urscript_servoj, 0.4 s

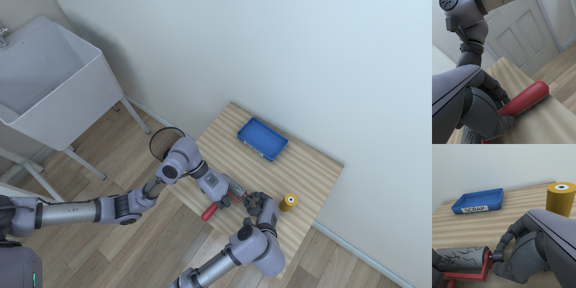R joints 67 -17 40 33 -73 13, 716 74 21, -28 65 -70, 95 31 -9, 9, tips 14 29 125, 22 62 126, 5 43 73, -11 40 65, -27 38 58. L joints 43 -4 95 41 -105 -39, 610 108 20, 10 -19 -98, -42 88 -22, 16, tips 15 -31 124, 22 -63 126, 5 -62 125, -12 -43 56, -28 -40 51. Torso joints 273. Base. Camera 594 -72 802, 9 44 -89, 94 -34 -7
servoj([1.1640, -0.2886, 0.6918, 0.5744, -1.2734, 0.2268]) # right
rq_move(232) # right
set_thumb([0.014, 0.029, 0.125]) # right
set_index([0.022, 0.062, 0.126]) # right
set_middle([0.005, 0.043, 0.073]) # right
set_ring([-0.011, 0.040, 0.065]) # right
set_little([-0.027, 0.038, 0.058]) # right
servoj([0.7538, -0.0661, 1.6605, 0.7216, -1.8404, -0.6770]) # left
rq_move(211) # left
set_thumb([0.015, -0.031, 0.124]) # left
set_index([0.022, -0.063, 0.126]) # left
set_middle([0.005, -0.062, 0.125]) # left
set_ring([-0.012, -0.043, 0.056]) # left
set_little([-0.028, -0.040, 0.051]) # left
set_torso([0.273])
set_base([0.000, 0.000, 0.0000])

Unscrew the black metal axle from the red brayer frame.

servoj([0.9617, -0.2792, 0.9952, 0.6639, -1.1941, 0.0943]) # right
rq_move(255) # right
set_thumb([0.016, 0.043, 0.121]) # right
set_index([0.021, 0.050, 0.122]) # right
set_middle([0.005, 0.043, 0.069]) # right
set_ring([-0.011, 0.040, 0.060]) # right
set_little([-0.027, 0.038, 0.055]) # right
servoj([0.7355, -0.0697, 1.6597, 0.7123, -1.8375, -0.6842]) # left
rq_move(251) # left
set_thumb([0.020, -0.070, 0.105]) # left
set_index([0.020, -0.041, 0.117]) # left
set_middle([0.005, -0.045, 0.116]) # left
set_ring([-0.012, -0.042, 0.056]) # left
set_little([-0.027, -0.040, 0.051]) # left
